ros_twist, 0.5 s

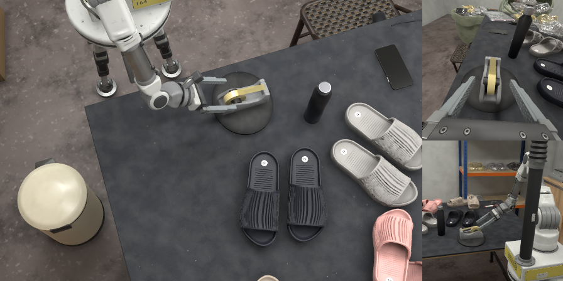R 452 216 105, 0 84 -54, 100 0 0, 80. Camera 1076 -34 1529, -33 11 -94, 31 95 0

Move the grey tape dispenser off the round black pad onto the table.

twist: {linear: {x: -0.001, y: 0.100, z: -0.099}, angular: {x: 0.00, y: 0.00, z: 0.00}}
gripper: {position: 0.080}
